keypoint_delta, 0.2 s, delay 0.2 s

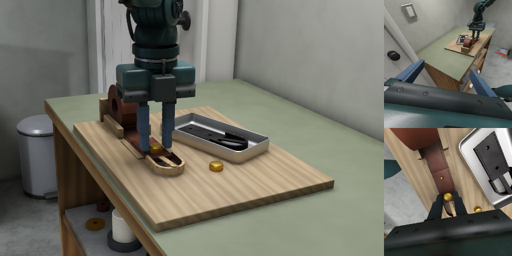R -47 286 701, 1 100 0, 92 -1 39, 26. L -396 112 1092, 88 33 -33, -44 38 -81, 110. Base. Camera 329, 1 35 94, 100 -4 0

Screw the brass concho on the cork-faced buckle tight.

R500500501531500472471501525 L500500500
